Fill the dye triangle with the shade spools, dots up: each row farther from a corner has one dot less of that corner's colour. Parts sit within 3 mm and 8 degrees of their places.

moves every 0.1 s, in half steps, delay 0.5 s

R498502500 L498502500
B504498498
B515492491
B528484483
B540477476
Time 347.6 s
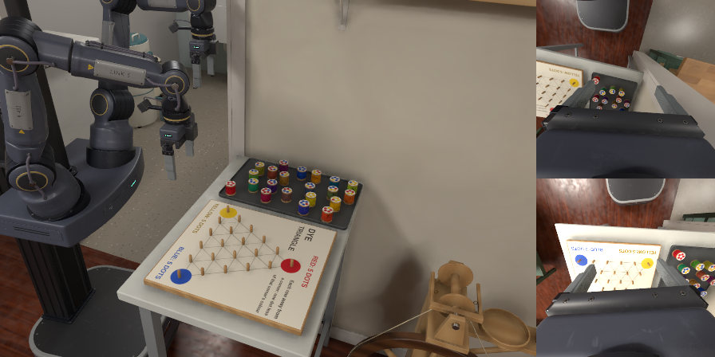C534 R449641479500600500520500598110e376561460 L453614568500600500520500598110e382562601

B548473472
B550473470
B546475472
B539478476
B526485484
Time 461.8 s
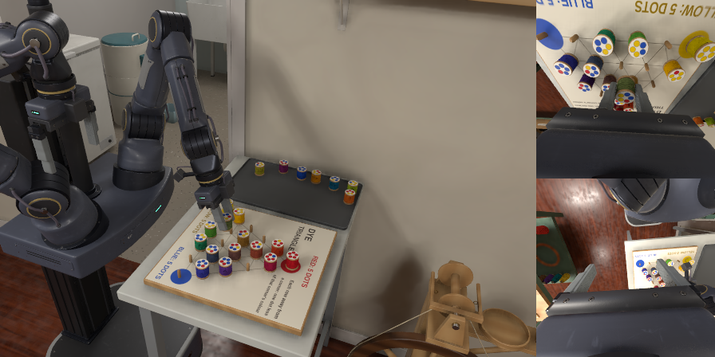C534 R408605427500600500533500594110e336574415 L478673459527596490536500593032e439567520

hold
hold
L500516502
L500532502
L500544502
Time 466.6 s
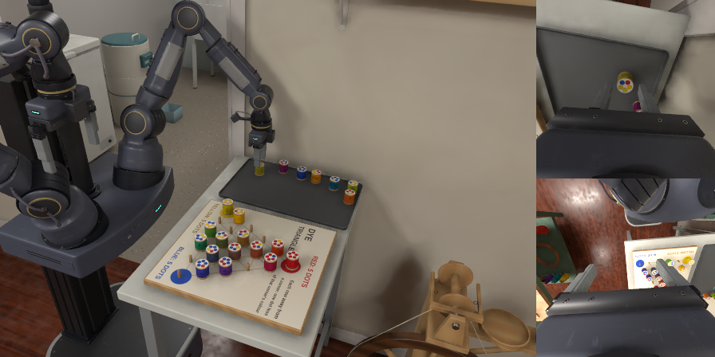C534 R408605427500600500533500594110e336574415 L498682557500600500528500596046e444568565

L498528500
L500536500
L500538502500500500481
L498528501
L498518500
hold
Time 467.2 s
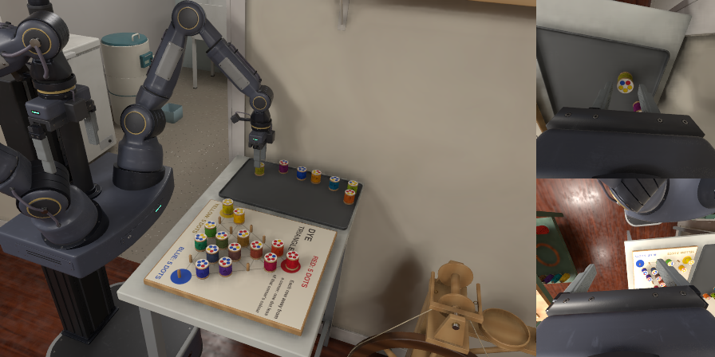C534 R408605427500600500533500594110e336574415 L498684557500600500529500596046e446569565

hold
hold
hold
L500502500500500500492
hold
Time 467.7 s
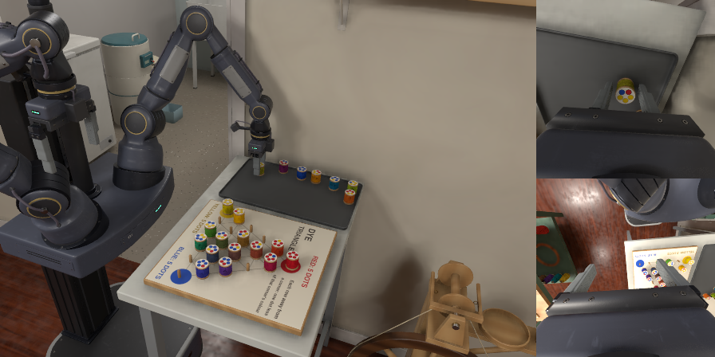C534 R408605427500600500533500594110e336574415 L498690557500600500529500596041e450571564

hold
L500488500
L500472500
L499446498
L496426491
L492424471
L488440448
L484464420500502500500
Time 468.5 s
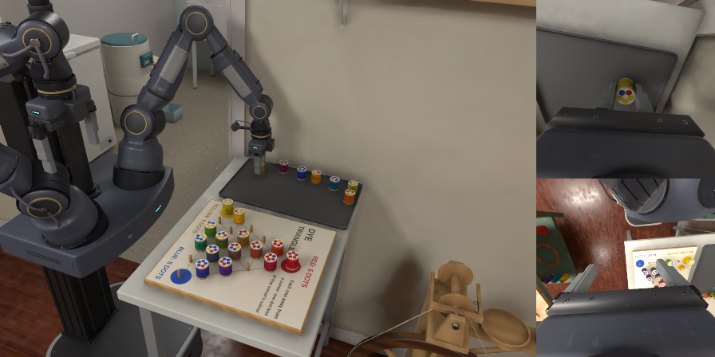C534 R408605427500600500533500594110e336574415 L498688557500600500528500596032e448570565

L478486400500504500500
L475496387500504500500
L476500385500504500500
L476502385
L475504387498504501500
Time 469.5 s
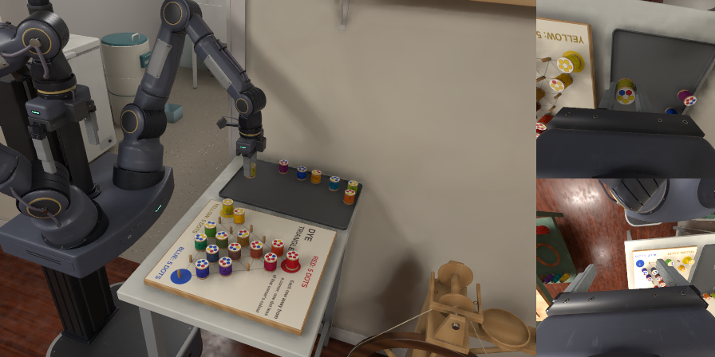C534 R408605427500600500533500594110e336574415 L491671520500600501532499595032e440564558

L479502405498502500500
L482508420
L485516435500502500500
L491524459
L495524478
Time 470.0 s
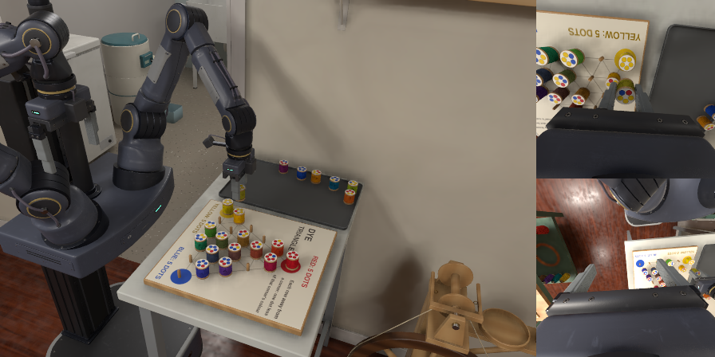C534 R408605427500600500533500594110e336574415 L484671487500600500535500594032e447567539

L498518491
L500510498
L500504502
hold
L500502502
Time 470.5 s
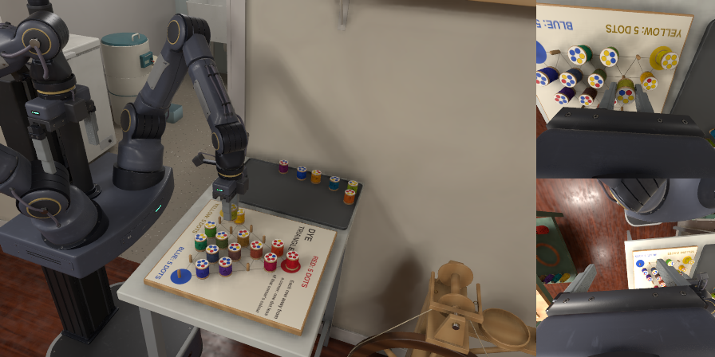C534 R408605427500600500533500594110e336574415 L481674472500600501536500593032e450570528

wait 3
L498516501
L498532501
L500542502
L500542502
L498532501
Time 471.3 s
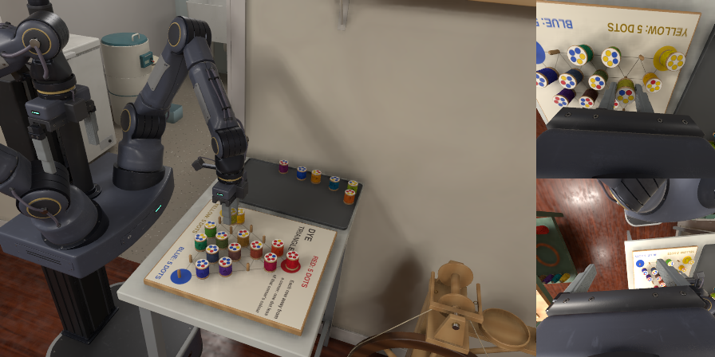C534 R408605427500600500533500594110e336574415 L481676472500600500536500593032e451571527

L498522500500500500514
L500510500
L500506500
hold
hold
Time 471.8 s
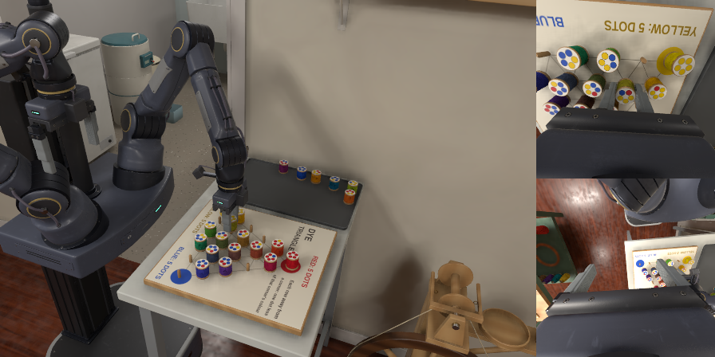C534 R408605427500600500533500594110e336574415 L481683472500600500536500593032e453573523

hold
hold
hold
L500488502
L500474502
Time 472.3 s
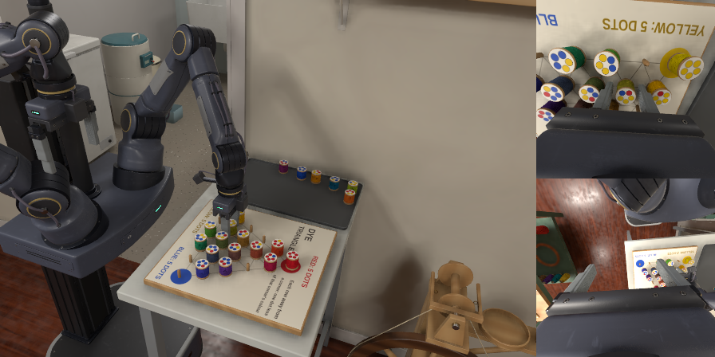C534 R408605427500600500533500594110e336574415 L481686472500600500536500593046e454574522

L503454503498500500500
L512444511499500498500
L534454531
L556472548499498496500
L576490561497498493500
L582498569498498491500
L591502577498498491500
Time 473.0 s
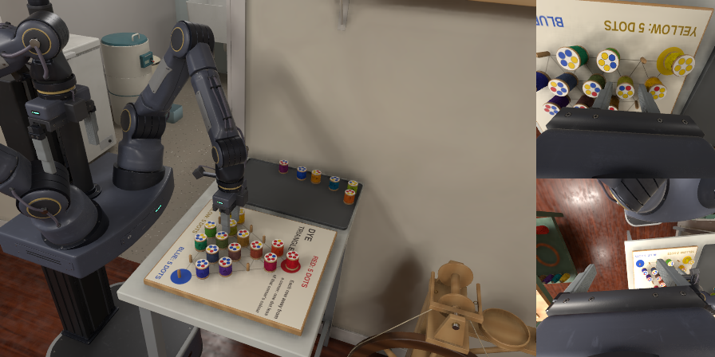C534 R408605427500600500533500594110e336574415 L481679472500600500536500593046e451571527

L587500574496498491500
L589502574496496489500
L589502574496496489500
L591502575496496489500
L591502575496496489500
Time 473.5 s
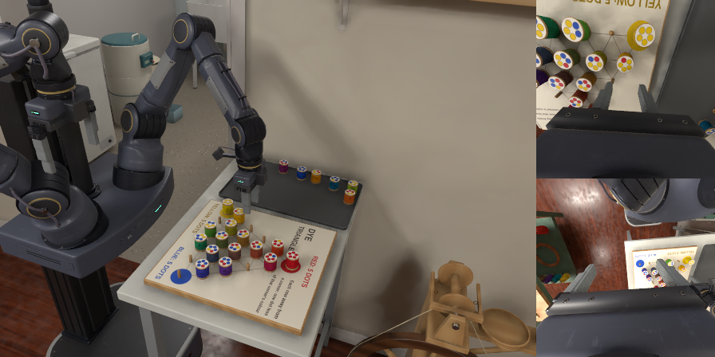C534 R408605427500600500533500594110e336574415 L499674487505600498535500594046e454571537

L590502572496496489500
L588500572496498489500
L589500574496498489500
L587502574496496489500
L586504572498496491500
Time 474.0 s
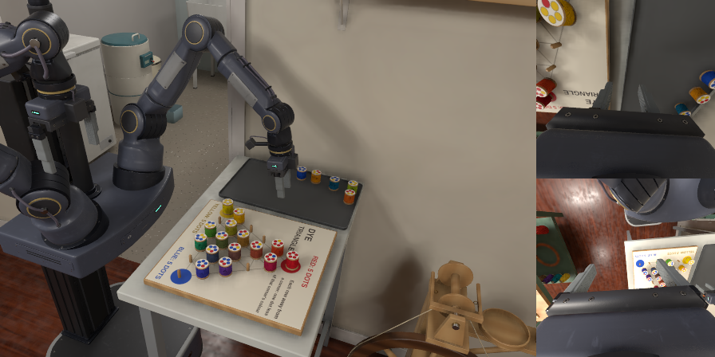C534 R408605427500600500533500594110e336574415 L520673504514599495532500595046e458573544

L582508569498498491500
L570518560
L555528546499498494500
L535530527499498496500
L517530514
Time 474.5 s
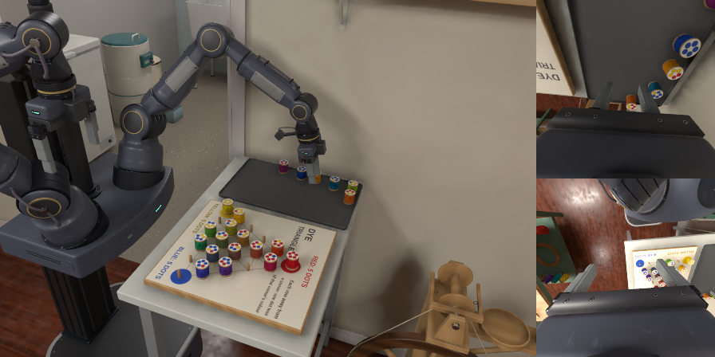C534 R408605427500600500533500594110e336574415 L544674524523597493530500595046e465580552

L505520505
L500510502
L498504500
hold
hold
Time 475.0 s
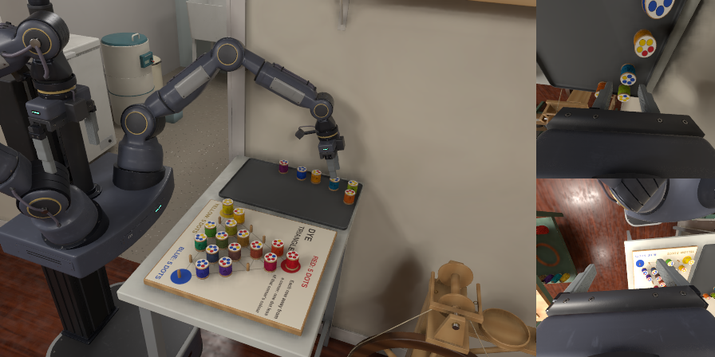C534 R408605427500600500533500594110e336574415 L561679538528596492528500596046e475592556

hold
L498514500
L498528500
L500540502
L500540502500500500481
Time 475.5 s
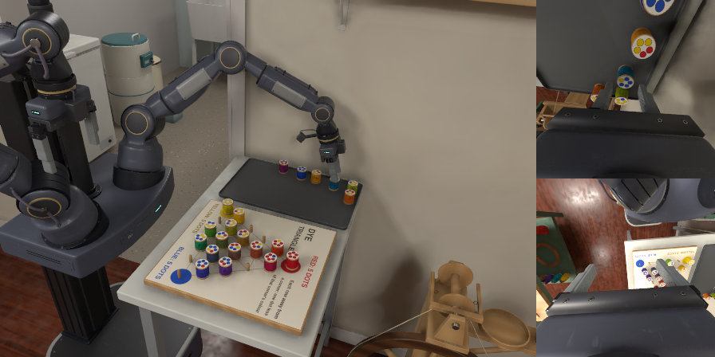C534 R408605427500600500533500594110e336574415 L562681538528596492528500596046e475592556

L498530500
L498516500
hold
hold
L500502500
hold
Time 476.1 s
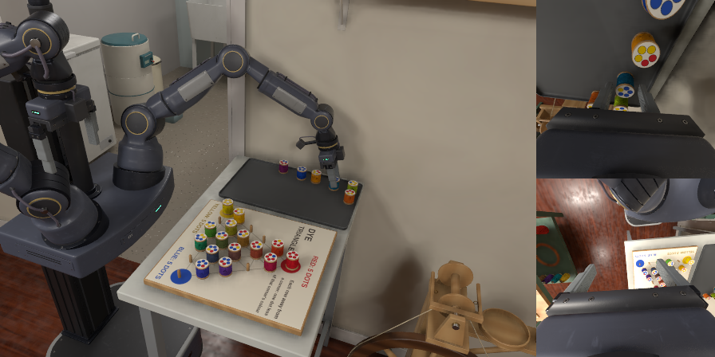C534 R408605427500600500533500594110e336574415 L562688539528596492528500596046e477595556

L498502500500500498492
hold
L498502500500500500500
hold
hold
L500490500
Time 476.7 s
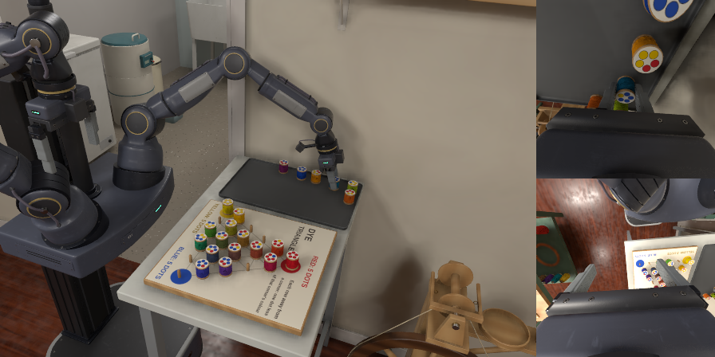C534 R408605427500600500533500594110e336574415 L562690538528596492528500596032e478596556

L500472500
L498444500
L491426496
L477422482
L461438466500502500500e463454500
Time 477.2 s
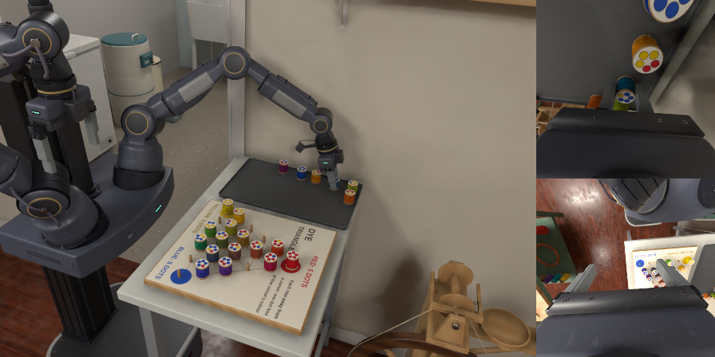C534 R408605427500600500533500594110e336574415 L561690538528596492528500596032e478596556

L441460445
L426482431
L415496423500502500500
L412500422
L413502424500502502500
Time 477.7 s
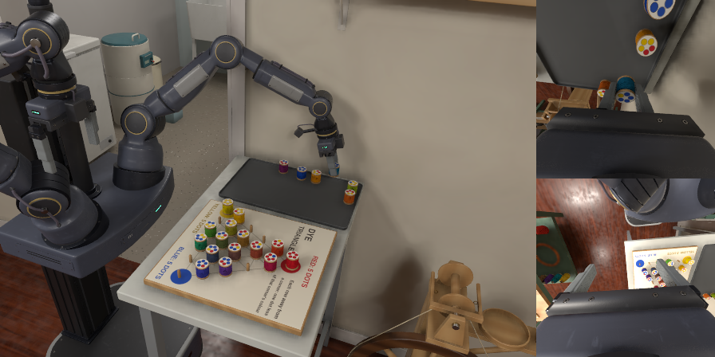C534 R408605427500600500533500594110e336574415 L558674536529595492528500596032e472589556

L415502423500502502500
L414502420
L415502425500502500500
L415502425500504500500
L415502423
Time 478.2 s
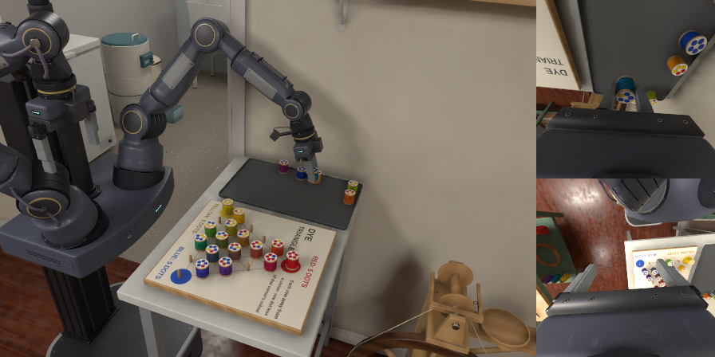C534 R408605427500600500533500594110e336574415 L536670515529595491530500595032e459575550

L417500423500502502500
L413500422500504502500
L413502422
L415502423500502500500
L415502423500502500500
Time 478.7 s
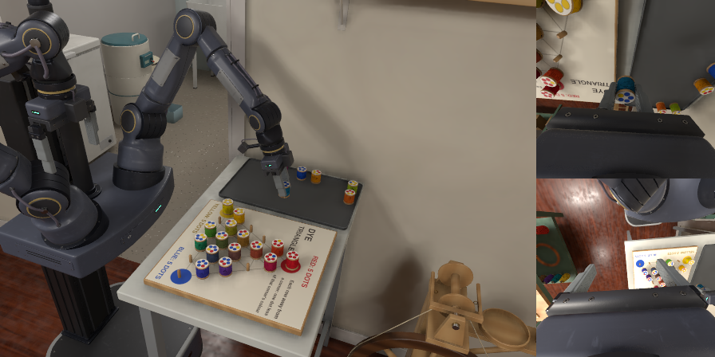C534 R408605427500600500533500594110e336574415 L514670494528595491532500595032e450568541

L413502424
L413502422498502500500
L415502423
L420502428500502500500
L427502434
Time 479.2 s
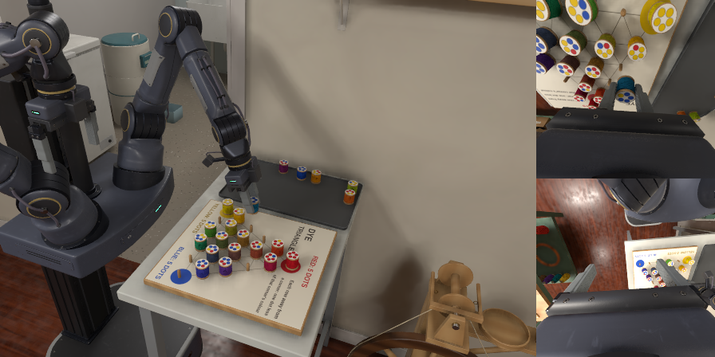C534 R408605427500600500533500594110e336574415 L494670475528596490534500594032e444566533

L436502442500502502500
L442504449
L454512458500502500500e488510471
L465518467
L476522480
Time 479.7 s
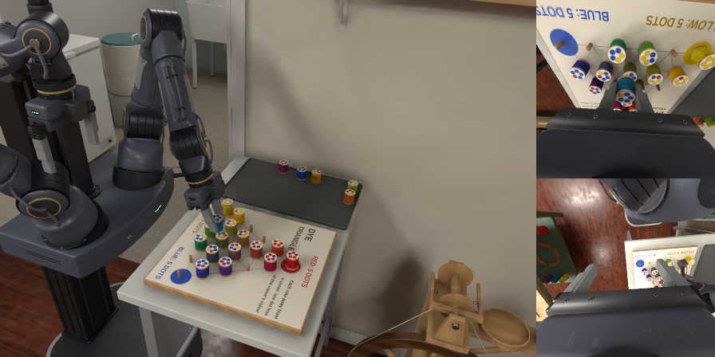C534 R408605427500600500533500594110e336574415 L472670455528595490535500594032e435565519

L486520489
L495516497
L498510500
hold
hold
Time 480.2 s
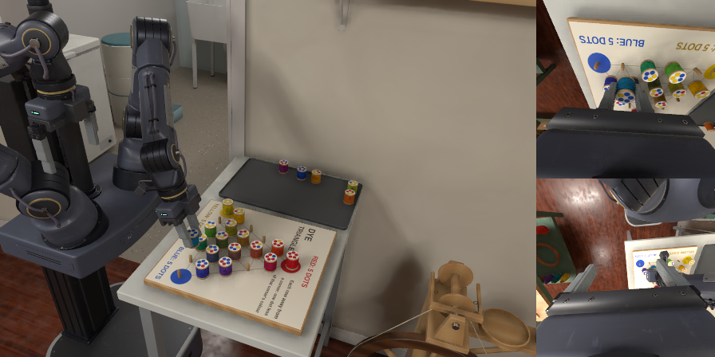C534 R408605427500600500533500594110e336574415 L459673443528595490536499593032e430568508

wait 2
L500518500
L502534500
L501544502
L500542502
L498534501
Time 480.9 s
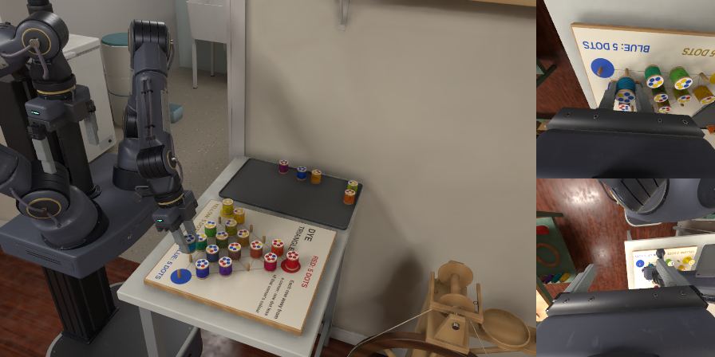C534 R408605427500600500533500594110e336574415 L459675442528595490536500593032e430569507

L500524502498500500514
L500512500
L500506500
hold
hold
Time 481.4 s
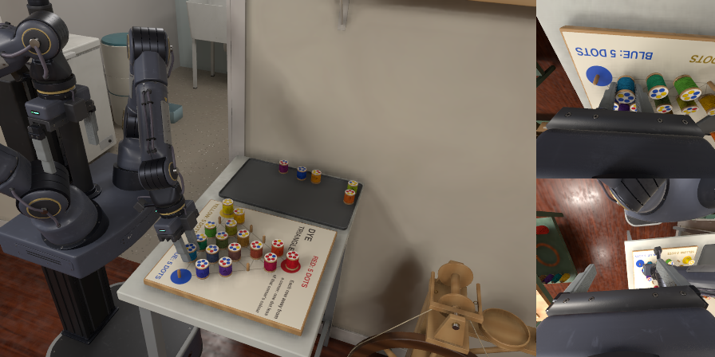C534 R408605427500600500533500594110e336574415 L459685442528595490536500593032e430572501

L500502502
hold
hold
hold
L500488502
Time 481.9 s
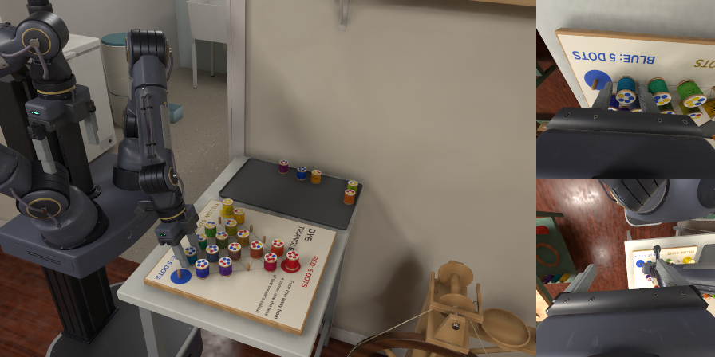C534 R408605427500600500533500594110e336574415 L459686442528595489536500593046e430573500

L500474502
L505454503
L514444509
L535454527
L558470542
L581488556500498498500
L590498562
L596502566499498498500
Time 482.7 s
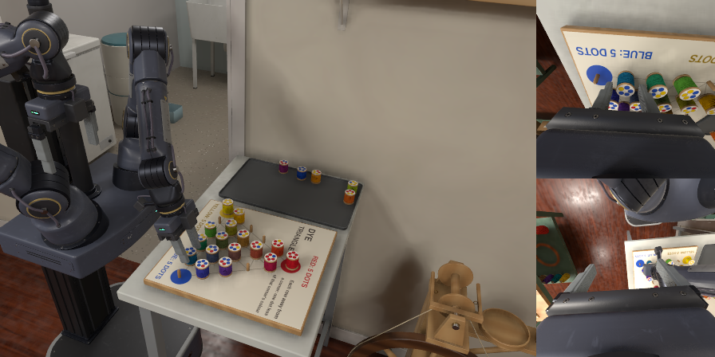C534 R408605427500600500533500594110e336574415 L460679443528595489536500593046e430569506

L595502568499498498500
L595502568
L594500565500498498500
L594502563499496496500
L594500563
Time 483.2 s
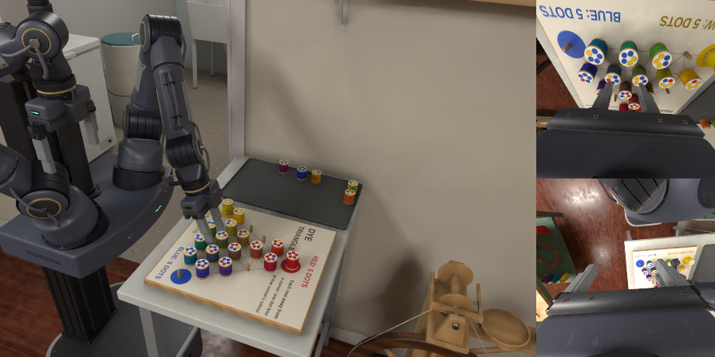C534 R408605427500600500533500594110e336574415 L478673455529595489535500594046e439567518

L596500566499498496500
L596502566
L594502565499496498500
L594502565499496498500
L594500565501498496500
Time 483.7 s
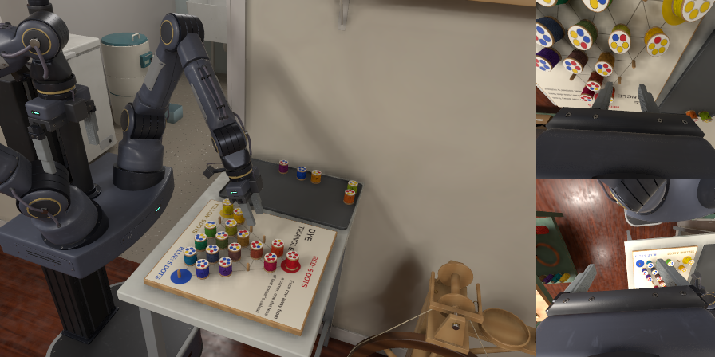C534 R408605427500600500533500594110e336574415 L503673473531594489533500594046e449569529

L596500566501498496500
L596502566499498496500
L594502565
L594500565499498498500
L594502565499496498500
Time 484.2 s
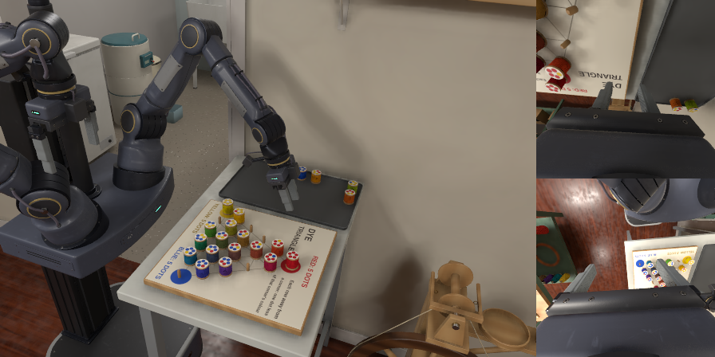C534 R408605427500600500533500594110e336574415 L528673490533594489531500595046e459575538

L587506559
L576510553501498496500
L560520543
L546526531
L528530519
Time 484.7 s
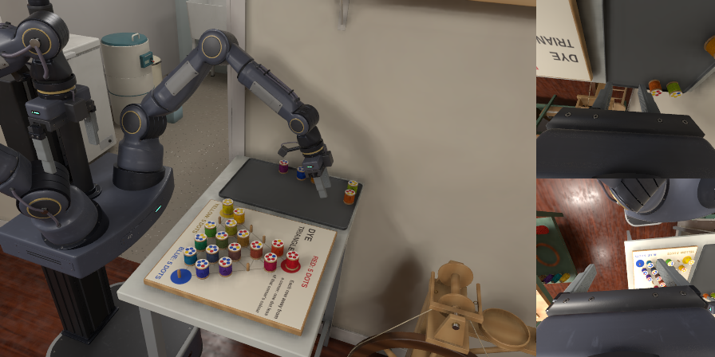C534 R408605427500600500533500594110e336574415 L554673507535593489530500595046e471586545

L514526509
L505518505
L500510502
L498504500498500500500
hold
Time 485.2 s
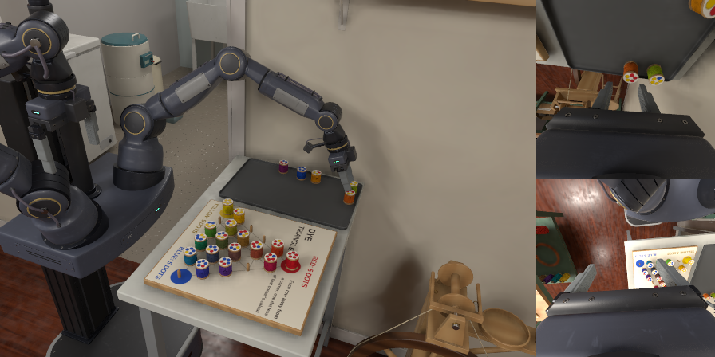C534 R408605427500600500533500594110e336574415 L571678519537592489528500596046e479597548

hold
hold
hold
L498514501
L498530501
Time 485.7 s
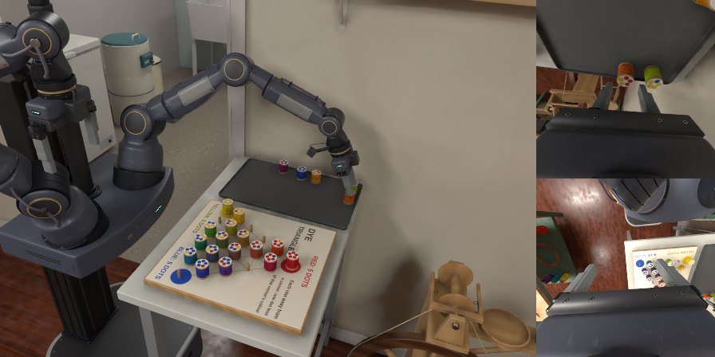C534 R408605427500600500533500594110e336574415 L572681520537592489528500596046e480599548

L500540502
L500542500500500500481
L498532500
L498518501
hold
hold
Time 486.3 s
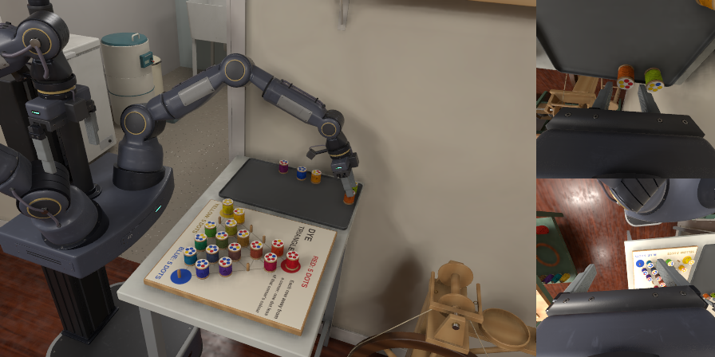C534 R408605427500600500533500594110e336574415 L572685520537592489528500596046e481601548

hold
L498504500500500500492
hold
hold
L498492500
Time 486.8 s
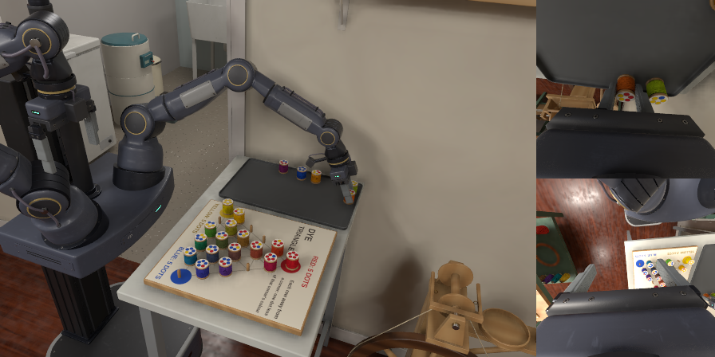C534 R408605427500600500533500594110e336574415 L572690520537592489528500596032e482603548

L498474500
L496444499
L493424494
L477422482
L459434466500502500500e466448498
L436460448e461446493
L421482434500502500500
L412496428500504500500
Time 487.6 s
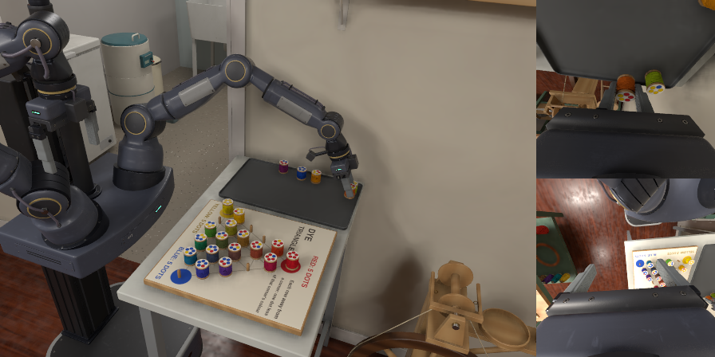C534 R408605427500600500533500594110e336574415 L571682520537592489528500596032e481600548

L410500428
L412502428500504500500
L409502423
L409502425500504502500
L409502425500504502500
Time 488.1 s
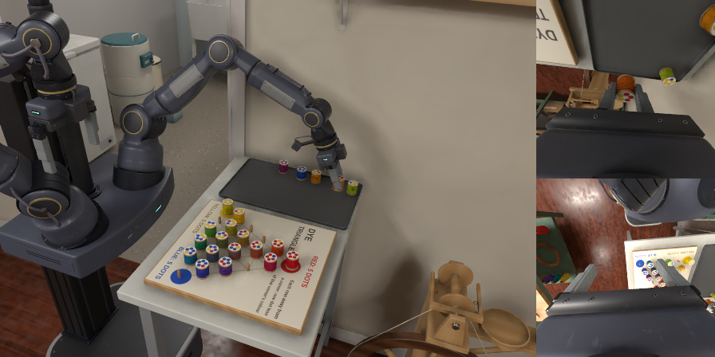C534 R408605427500600500533500594110e336574415 L554670505538592488530500595032e469583545

L410500428500504500500
L412502428500504500500
L414502430
L422504437502502500500
L435510446500502500500
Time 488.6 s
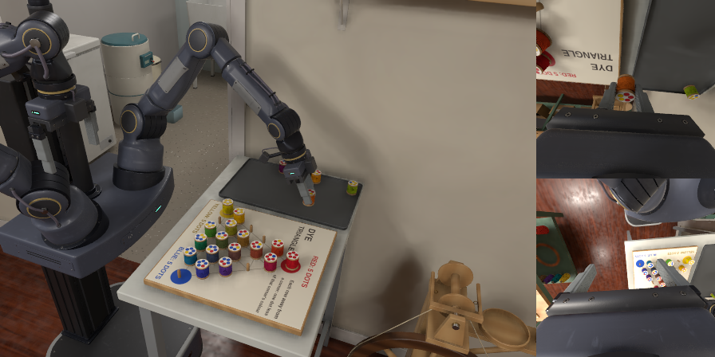C534 R408605427500600500533500594110e337574415 L531670485537592486533500594032e458575536

L448516457500502500500
L466522471
L481524485500502502500
L491520496
L498510500
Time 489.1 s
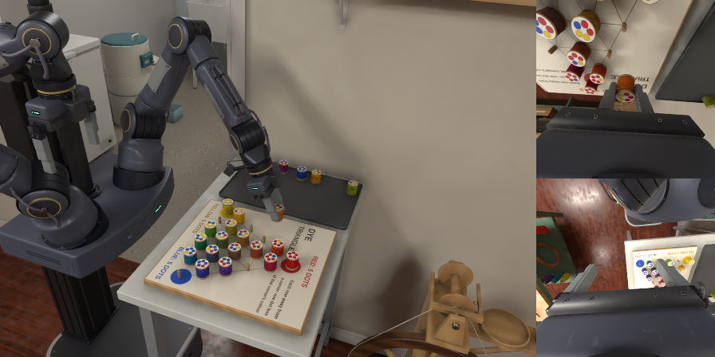C534 R408605427500600500533500594110e337574415 L511670469537592486536500593032e450571527

hold
hold
hold
L500516502
L500532500
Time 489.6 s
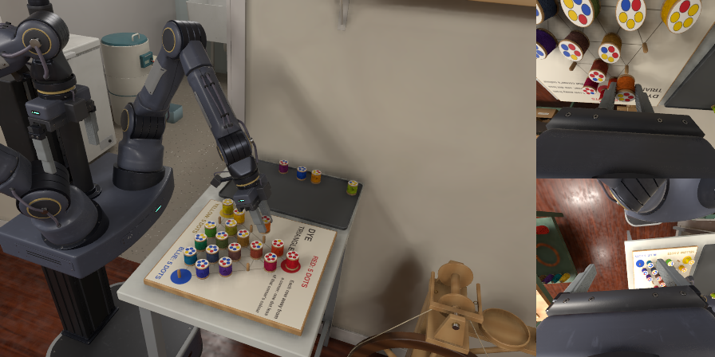C534 R408605427500600500533500594110e336574415 L505675463536592486537500593032e448571520

L500544500
L500544500
L498534501
L498522501500500498514
L500510502
hold
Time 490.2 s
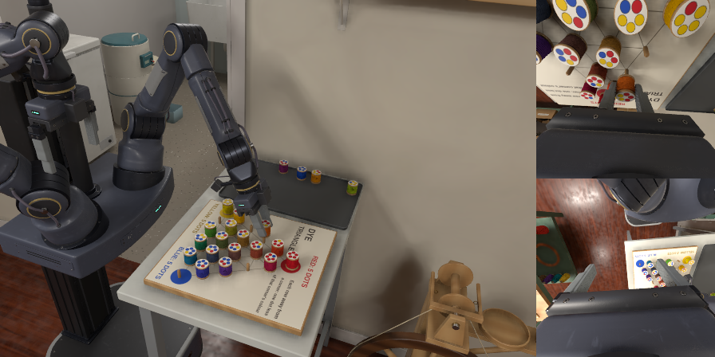C534 R408605427500600500533500594110e336574415 L505680463536592486537500593032e450573517

L500504500
hold
hold
hold
hold
